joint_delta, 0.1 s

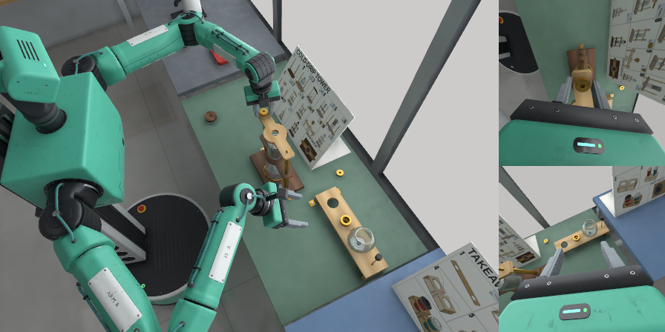R joints 88 60 -87 122 43 -73 -108, 645 -285 348, 76 -6 -64, -7 -100 1, 74. L joints 85 29 -78 92 85 -100 -29, 622 114 304, 1 0 -100, 100 -2 1, 39. Torso joints 640. Base. Camera 514 -610 1215, 2 50 -87, 98 -18 -8

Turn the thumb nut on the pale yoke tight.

R499500500500499500500500 L497497504493502495776500 B500500500
